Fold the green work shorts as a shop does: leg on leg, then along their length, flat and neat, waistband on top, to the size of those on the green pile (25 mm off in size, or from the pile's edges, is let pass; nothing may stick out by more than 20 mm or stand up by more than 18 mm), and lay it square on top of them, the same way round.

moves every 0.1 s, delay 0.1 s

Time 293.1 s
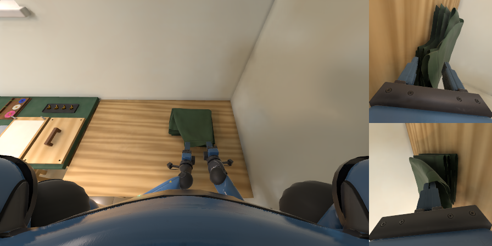C557 R535679330498548588502588452002e573641208 L504686327507547588503412547056e430650237 E500557

R500511499
R500510500
R500510500
R501510500
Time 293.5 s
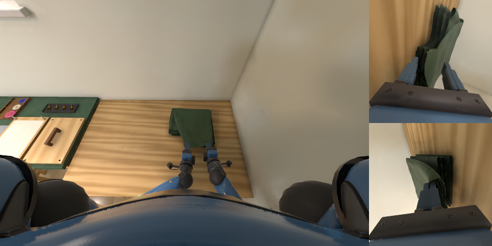C557 R535684330497548588502588452002e573642208 L504686327507547588503412547056e430650237 E500557

R501508500
R500506500
hold
hold
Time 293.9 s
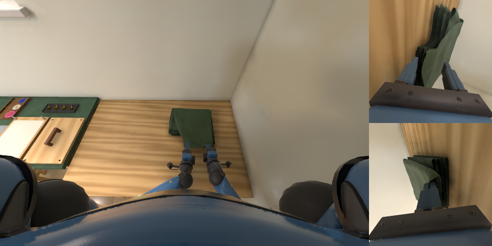C557 R535687330498548588501588452002e572642209 L504686327507547588503412547056e430650237 E500557

hold
L500503502501500500500
L500506503501501500503
L500507504501501500500
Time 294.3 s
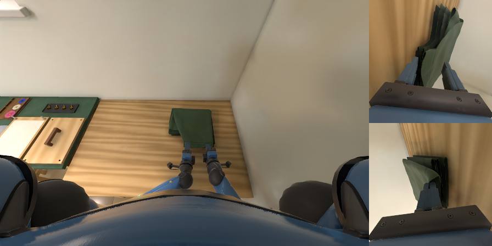C557 R535687330497548588501588452002e572642209 L504687327507547588503412547056e430650237 E500557

L499506505501500500500
L499504507
L499502509
L499501510
